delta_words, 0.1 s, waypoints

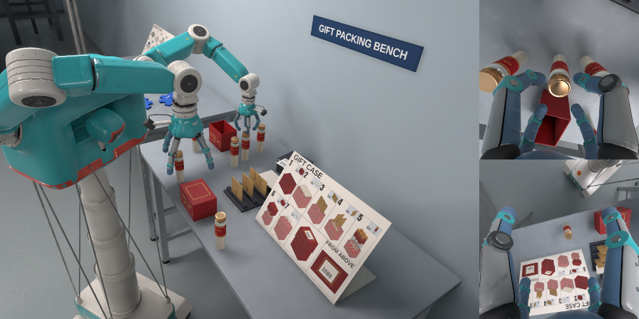R -118 500 752, 0 100 0, 48 0 88, 126, tips 0 -73 123, 72 0 123, 0 72 123, -72 0 123. L 60 743 1368, 0 100 0, 10 0 -100, 52, tips 0 33 123, 32 0 123, 0 -33 123, -33 0 123. Base. Camera 916, 2 56 83, 100 -4 0

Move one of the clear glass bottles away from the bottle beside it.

R near 1t500500500m500500500 L left 1 down 16 away 1 tipaway 0 close 1t500500500i500500500m500500500r500500500 B500500500
